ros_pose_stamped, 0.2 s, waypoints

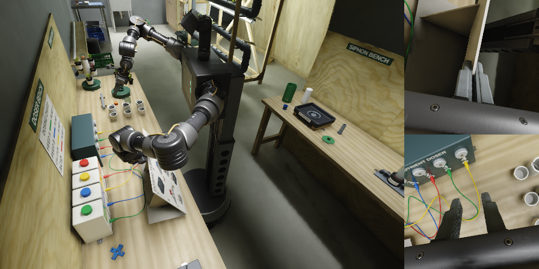R 546 -260 357, 49 0 -87, 0 -100 0, 29. L 381 281 286, -41 -49 -77, -87 -4 49, 3. Base. Camera 355 1024 1071, -23 -72 -66, -97 26 6
right_pose: {position: {x: 0.5458, y: -0.2596, z: 0.3565}, orientation: {x: 0.968, y: 0.000, z: 0.252, w: 0.001}}
right_gripper: {position: 0.0294}
left_pose: {position: {x: 0.3811, y: 0.2810, z: 0.2862}, orientation: {x: 0.720, y: -0.605, z: 0.000, w: 0.340}}
left_gripper: {position: 0.0029}
base: {forward: 0.0000, left: 0.0000, turn_left: 0.000}

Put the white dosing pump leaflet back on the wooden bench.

right_pose: {position: {x: 0.5458, y: -0.2598, z: 0.3563}, orientation: {x: 0.968, y: 0.001, z: 0.252, w: 0.001}}
left_pose: {position: {x: 0.4092, y: 0.2848, z: 0.2849}, orientation: {x: 0.707, y: -0.621, z: -0.012, w: 0.338}}
left_gripper: {position: 0.0044}
